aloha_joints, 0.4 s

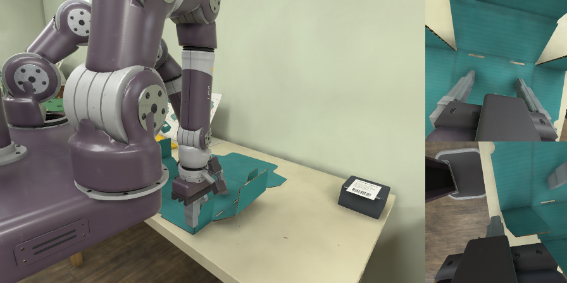R joints -19 14 59 108 -1 -2 -76, 273 -114 55, 0 0 -100, 99 10 0, 0. L joints -19 41 54 61 64 27 -125, 448 -39 20, 4 -44 -90, -100 -9 0, 92. Torso joints 740. Base. Camera -113 -510 451, 71 63 -32, 67 -74 5
[-0.328, 0.720, 0.946, 1.060, 1.123, 0.466, -2.184, 0.98, -0.335, 0.247, 1.035, 1.892, -0.011, -0.032, -1.326, 0.00, 0.740, 0.000, 0.000, 0.000]

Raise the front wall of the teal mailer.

[-0.333, 0.748, 0.950, 1.036, 1.134, 0.459, -2.191, 0.98, -0.311, 0.212, 0.997, 1.881, 0.010, 0.054, -1.369, 0.00, 0.738, 0.000, 0.000, 0.000]
